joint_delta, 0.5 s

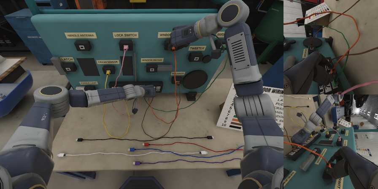R joints 30 79 -37 73 77 -84 -78, 639 -152 450, 69 2 -73, -6 100 -2, 4, tips 17 33 124, 16 60 125, 6 45 62, -10 43 56, -22 42 51. L joints 15 75 -108 67 51 -15 -24, 639 -47 131, 71 1 -71, -1 100 1, 5, tips 16 -32 124, 16 -59 125, 7 -45 63, -10 -43 56, -22 -42 51. Torso joints 591. Base. Head 0 48. Camera 114 -1 710, 67 0 -75, 0 -100 0

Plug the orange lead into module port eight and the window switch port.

R488508500464498508481496t500516495i503483494m500500500r500500500l501499501 L477525463463569534477495t501484495i503517494m500500501r500501500l500500500 E501500
